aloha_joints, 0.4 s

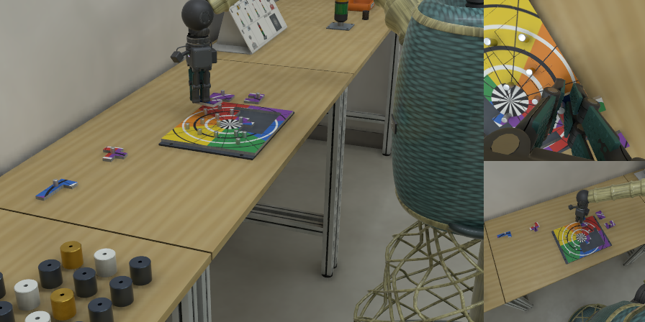R joints 142 51 26 110 -66 -63 15, 682 -383 76, 1 1 -100, 37 -93 0, 11. Torso joints 533. Base. Camera 485 1478 747, 4 -90 -43, -100 -4 -1
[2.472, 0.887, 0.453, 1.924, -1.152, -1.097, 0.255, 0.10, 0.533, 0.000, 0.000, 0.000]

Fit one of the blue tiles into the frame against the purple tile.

[2.510, 0.976, 0.495, 2.094, -1.240, -1.150, -0.244, 0.06, 0.534, 0.000, 0.000, 0.000]
